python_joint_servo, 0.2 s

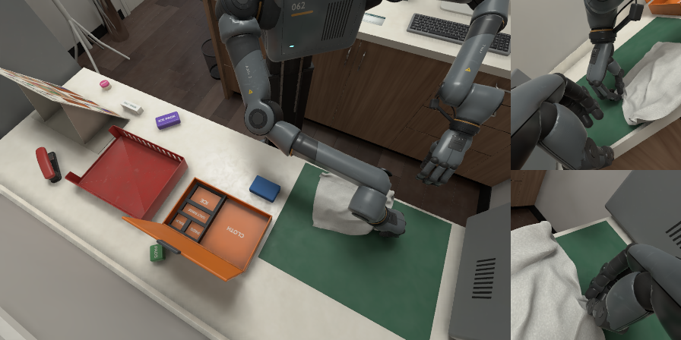R joints 51 9 -48 58 60 -53 -27, 637 89 16, 1 1 -100, 37 93 1, 0, tips 18 43 120, 24 57 124, 6 58 124, -13 53 121. L joints 19 83 -40 123 67 -28 7, 533 231 123, 14 -12 -98, -74 65 -18, 36, tips 17 -20 123, 26 -73 124, 6 -73 125, -15 -73 121. Torso joints 797. Base. Camera 747 -298 800, -45 5 -89, 22 97 -5
right.servo_j([0.898, 0.153, -0.834, 1.019, 1.047, -0.931, -0.478])
right.gripper.move(0.000)
right.move_thumb(0.018, 0.043, 0.120)
right.move_index(0.024, 0.057, 0.124)
right.move_middle(0.006, 0.058, 0.124)
right.move_ring(-0.013, 0.053, 0.121)
left.servo_j([0.336, 1.444, -0.703, 2.154, 1.177, -0.490, 0.121])
left.gripper.move(0.036)
left.move_thumb(0.017, -0.020, 0.123)
left.move_index(0.026, -0.073, 0.124)
left.move_middle(0.006, -0.073, 0.125)
left.move_ring(-0.015, -0.073, 0.121)
torso.move(0.797)
base.move(0.000, 0.000, 0.000)

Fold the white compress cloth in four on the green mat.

right.servo_j([0.898, 0.172, -0.826, 1.054, 1.044, -0.958, -0.461])
right.move_thumb(0.022, 0.067, 0.108)
right.move_index(0.022, 0.038, 0.115)
right.move_middle(0.006, 0.047, 0.119)
right.move_ring(-0.013, 0.052, 0.121)
left.servo_j([0.336, 1.444, -0.702, 2.154, 1.176, -0.491, 0.123])
base.move(0.000, 0.000, 0.001)
